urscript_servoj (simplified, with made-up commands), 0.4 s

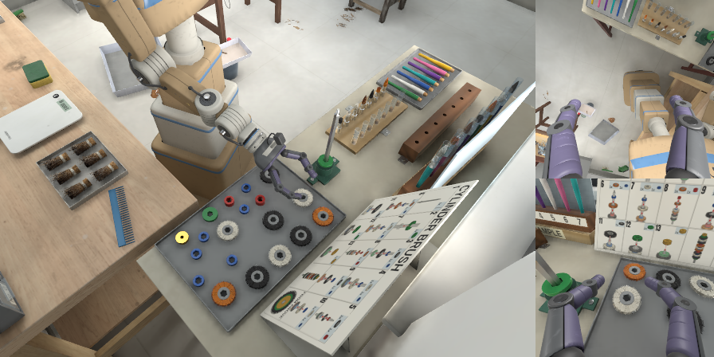R joints 4 -10 17 88 0 -24 78, 536 -348 67, 89 -18 -43, -20 -98 -1, 58, tips 0 -38 146, 0 37 147. L joints 148 -1 -146 66 -78 73 -137, 422 214 479, 0 0 -100, 0 -100 0, 126, tips 0 75 146, 0 -74 147. Torso joints 575. Base. Camera 622 -822 804, -20 51 -83, 93 37 1
right: servoj([0.0678, -0.1791, 0.2911, 1.5438, 0.0038, -0.4259, 1.3692])
right: rq_move(137)
right: set_thumb([0.000, -0.038, 0.146])
right: set_index([0.000, 0.037, 0.147])
left: servoj([2.5870, -0.0134, -2.5474, 1.1496, -1.3591, 1.2690, -2.3956])
left: rq_move(0)
left: set_thumb([0.000, 0.075, 0.146])
left: set_index([0.000, -0.074, 0.147])
set_torso([0.575])
set_base([0.000, 0.000, 0.0000])

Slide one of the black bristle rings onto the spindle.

right: servoj([0.2827, -0.1895, 0.3636, 1.2885, 0.3077, -0.3414, 1.3150])
right: rq_move(136)
right: set_index([0.000, 0.038, 0.147])
left: servoj([2.5880, -0.0127, -2.5466, 1.1507, -1.3599, 1.2687, -2.3954])
set_base([0.000, 0.000, 0.0003])
